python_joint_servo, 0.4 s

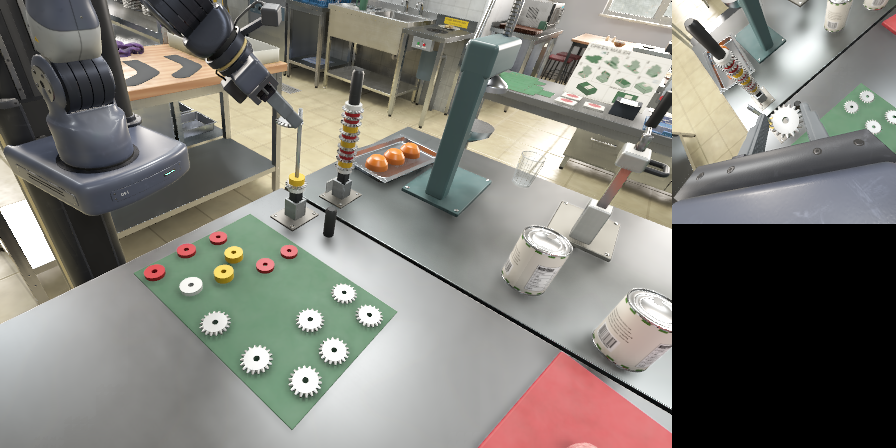R joints 5 15 100 51 50 94, 514 93 271, 43 55 -71, 79 -61 1, 47. Torso joints 495. Base. Camera 859 -420 512, -32 73 -61, 87 48 11
arm.servo_j([0.085, 0.264, 1.742, 0.882, 0.864, 1.639])
arm.gripper.move(0.047)
torso.move(0.495)
base.move(0.000, 0.000, 0.000)

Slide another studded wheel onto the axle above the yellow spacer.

arm.servo_j([-0.092, 0.194, 1.781, 0.843, 0.763, 1.812])
arm.gripper.move(0.043)
